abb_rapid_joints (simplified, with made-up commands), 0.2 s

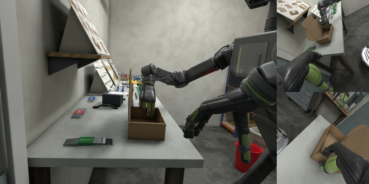R joints 52 30 -50 87 77 -79 -45, 501 -94 881, 3 -8 -100, 6 100 -7, 4, tips 16 37 123, 23 56 124, 6 56 123, -11 43 56, -22 42 51. L joints 20 81 -18 103 110 -65 -46, 417 365 970, 1 -5 -100, -54 84 -5, 96, tips 15 12 123, 21 -106 124, 4 -106 125, -12 -107 122, -27 -102 104. Torso joints 434. Base. Camera 623 703 1144, -8 -98 -19, -100 7 5
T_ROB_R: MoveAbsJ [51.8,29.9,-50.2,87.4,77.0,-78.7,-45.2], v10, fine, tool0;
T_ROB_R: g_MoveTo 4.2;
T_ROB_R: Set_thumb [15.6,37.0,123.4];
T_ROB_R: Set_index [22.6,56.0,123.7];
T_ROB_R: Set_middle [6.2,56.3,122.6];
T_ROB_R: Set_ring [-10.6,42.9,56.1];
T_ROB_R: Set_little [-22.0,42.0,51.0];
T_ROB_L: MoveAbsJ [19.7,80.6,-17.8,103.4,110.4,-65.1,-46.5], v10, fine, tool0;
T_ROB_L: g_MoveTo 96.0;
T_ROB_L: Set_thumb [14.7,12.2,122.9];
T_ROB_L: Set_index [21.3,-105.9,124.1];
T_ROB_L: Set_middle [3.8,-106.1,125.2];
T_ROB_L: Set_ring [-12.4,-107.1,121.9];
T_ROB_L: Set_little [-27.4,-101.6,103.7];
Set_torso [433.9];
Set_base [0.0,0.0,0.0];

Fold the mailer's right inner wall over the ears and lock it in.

T_ROB_R: MoveAbsJ [51.5,29.5,-50.5,86.1,76.9,-78.6,-45.9], v40, fine, tool0;
T_ROB_R: g_MoveTo 0.0;
T_ROB_R: Set_thumb [17.7,56.9,116.0];
T_ROB_R: Set_index [21.4,48.0,120.7];
T_ROB_R: Set_middle [5.7,49.9,119.9];
T_ROB_R: Set_ring [-10.7,42.9,56.2];
T_ROB_R: Set_little [-22.1,42.1,50.8];
T_ROB_L: MoveAbsJ [20.6,79.6,-18.1,102.6,109.7,-65.9,-46.5], v40, fine, tool0;
T_ROB_L: Set_thumb [14.7,12.4,123.2];
T_ROB_L: Set_index [21.1,-105.3,124.4];
T_ROB_L: Set_middle [4.3,-105.8,125.6];
T_ROB_L: Set_ring [-12.4,-107.3,121.8];
T_ROB_L: Set_little [-27.8,-103.9,102.3];
Set_base [-1.4,-0.3,0.0];
